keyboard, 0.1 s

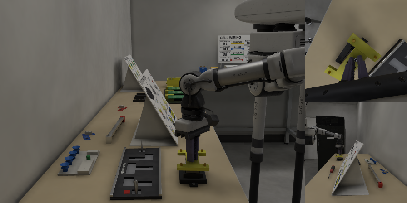R 113 362 871, 0 100 -1, -69 -1 -72, 9. Base. Camera 436, 0 21 98, 100 2 0

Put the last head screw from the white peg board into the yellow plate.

> e11 x9
